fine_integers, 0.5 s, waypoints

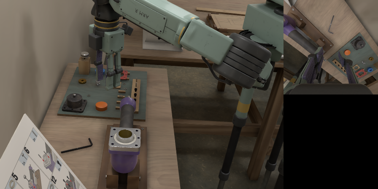R 678 -54 200, 0 1 -100, 41 -91 -1, 47. Camera 898 758 666, -32 -79 -52, -94 34 6
67813,-5386,20026,-30660,-6526,-51,4659

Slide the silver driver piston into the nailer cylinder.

66804,-24941,19009,-30727,-6539,-50,4659
